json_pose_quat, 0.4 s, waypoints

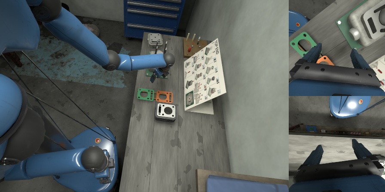R 218 -222 193, 10 0 -99, 0 100 0, 94. L 562 326 87, -8 22 -97, 86 52 5, 94. Base. Camera 292 -368 1046, 14 50 -86, 99 -14 8
{"right": {"position": [0.218, -0.222, 0.193], "rotation": [0.051, 0.000, 0.999, 0.000], "gripper": 0.094}, "left": {"position": [0.562, 0.326, 0.087], "rotation": [0.089, -0.486, -0.866, -0.079], "gripper": 0.094}, "base": [0.000, 0.000, 0.000]}

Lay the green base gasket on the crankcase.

{"right": {"position": [0.218, -0.222, 0.192]}, "left": {"position": [0.523, 0.257, 0.061], "rotation": [0.103, -0.243, -0.964, -0.036]}}
